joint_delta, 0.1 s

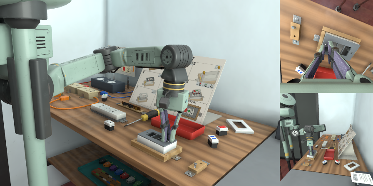R joints 5 97 78 118 78 97 61, 402 -379 60, 0 1 -100, 10 99 1, 8. Torso joints 585. Base. Camera -281 -521 384, 91 33 -27, 35 -94 4

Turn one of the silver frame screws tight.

R505494496500509505686492 B500500500
